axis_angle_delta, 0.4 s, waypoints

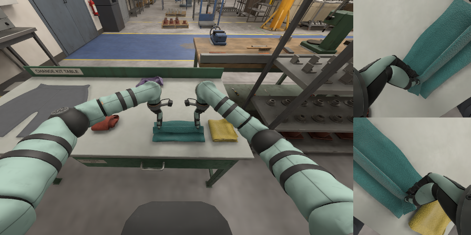R 511 -108 255, -65 0 -76, 76 0 -65, 0, tips 13 30 105, 18 41 105, 4 41 104. L 509 91 254, -65 0 -76, -76 0 65, 0, tips 12 -29 104, 18 -40 105, 4 -40 105. Base. Head 0 42. Camera 143 0 751, 65 0 -76, 0 -100 0

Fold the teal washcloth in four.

right position: 1.3 0.0 -1.8; rotation: 0.03 1.00 0.01 3.3; thumb: 0.6 4.0 -2.4; index: -0.3 -2.6 -1.6; middle: 0.1 -1.2 -0.7
left position: 1.3 0.1 -1.7; rotation: -0.03 1.00 -0.01 3.2; thumb: 0.6 -3.9 -2.3; index: -0.4 2.6 -1.7; middle: 0.1 1.4 -0.9
base: 0.0 0.0 0.0
head: -0.2 0.0
